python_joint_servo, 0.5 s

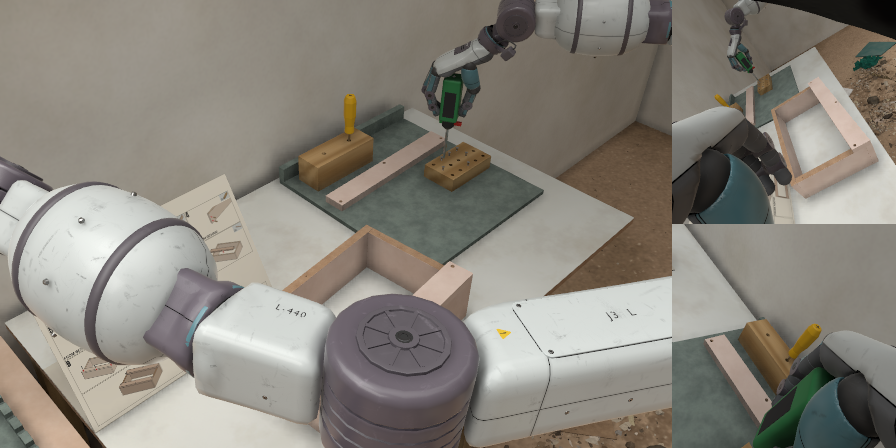R joints 67 69 -61 90 76 -50 5, 732 -483 222, -1 0 -100, 96 27 -1, 35, tips 22 30 153, 34 86 154, 10 85 155. L joints 110 53 -98 56 132 -92 -91, 749 475 406, 0 0 -100, 8 100 0, 51, tips 21 -22 153, 30 -93 155, 6 -93 155. Torso joints 547. Base. Camera 189 902 1078, 40 -66 -63, -85 -52 0
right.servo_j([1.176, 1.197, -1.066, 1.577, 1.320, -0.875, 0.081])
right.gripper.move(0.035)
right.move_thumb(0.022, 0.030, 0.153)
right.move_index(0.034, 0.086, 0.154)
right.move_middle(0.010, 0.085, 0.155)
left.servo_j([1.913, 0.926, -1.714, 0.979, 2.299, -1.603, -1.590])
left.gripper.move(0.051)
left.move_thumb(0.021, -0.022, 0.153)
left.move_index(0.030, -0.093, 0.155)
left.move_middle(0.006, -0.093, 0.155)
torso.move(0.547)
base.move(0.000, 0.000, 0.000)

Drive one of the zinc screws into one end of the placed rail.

right.servo_j([1.152, 1.192, -1.070, 1.567, 1.313, -0.848, 0.077])
right.gripper.move(0.021)
right.move_thumb(0.026, 0.071, 0.138)
right.move_index(0.031, 0.065, 0.148)
right.move_middle(0.008, 0.064, 0.146)
left.servo_j([1.913, 0.927, -1.714, 0.981, 2.299, -1.602, -1.589])
left.move_middle(0.005, -0.093, 0.155)
